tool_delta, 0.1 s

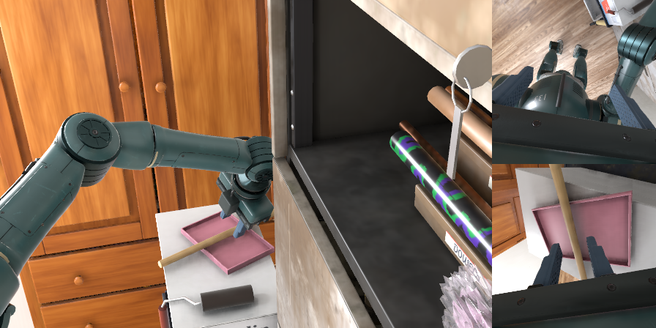R -59 724 1031, -27 88 39, 51 48 -71, 36. L -408 281 847, 0 100 0, 84 0 -55, 110. Camera 1732, -2 50 87, 100 5 0

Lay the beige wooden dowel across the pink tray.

R503501462500500500508 L500500500
